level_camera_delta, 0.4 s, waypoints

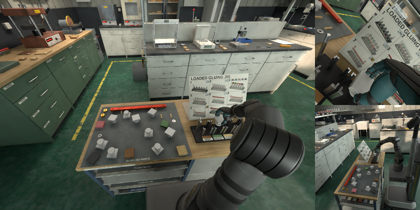R 362 510 445, -1 100 0, -10 0 100, 45, tips 13 10 105, 18 68 106, 3 68 105. Base. Camera 631, 0 67 75, 100 0 0

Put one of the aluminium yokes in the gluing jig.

R501523500500501499485t501518498i500489499m500494499 B500500500
